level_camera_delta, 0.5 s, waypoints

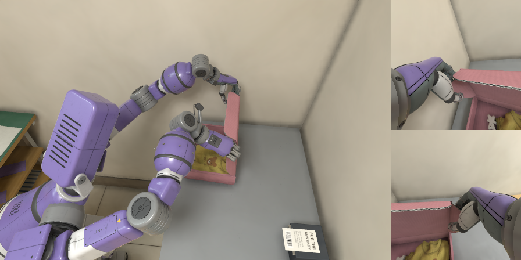R 128 762 595, 35 87 34, 82 -11 -56, 34, tips 15 23 125, 21 72 125, 4 71 125, -13 71 122. L 159 759 867, 19 97 -12, -86 11 -50, 35, tips 15 -22 124, 21 -72 126, 4 -72 125, -12 -72 121. Base. Camera 1002, 1 74 67, 100 -1 0

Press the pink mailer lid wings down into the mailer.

R495502513500499498500t500501500i500499500m500500500r500500500 L494502491500500498500t500501500i500501500m500501500r500499500 B500500500
